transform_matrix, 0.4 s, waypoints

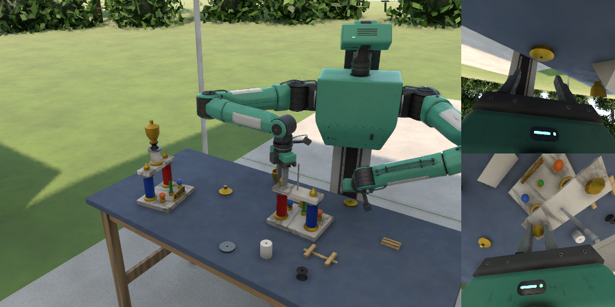R 484 -226 180, 0 1 -100, 76 66 1, 23. L 288 20 62, -72 -19 -67, 25 -97 0, 72. Base. Camera 1739 16 869, -86 -30 -42, -32 95 -3
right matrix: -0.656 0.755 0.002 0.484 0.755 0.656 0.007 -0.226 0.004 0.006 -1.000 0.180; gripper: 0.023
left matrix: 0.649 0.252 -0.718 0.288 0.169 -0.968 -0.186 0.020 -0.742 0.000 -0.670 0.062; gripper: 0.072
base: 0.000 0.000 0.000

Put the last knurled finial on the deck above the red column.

right matrix: -0.655 0.756 0.000 0.484 0.756 0.655 0.004 -0.227 0.003 0.003 -1.000 0.178; gripper: 0.000
left matrix: 0.653 0.241 -0.718 0.288 0.161 -0.971 -0.179 0.020 -0.740 0.001 -0.672 0.061
base: 0.000 0.001 0.000
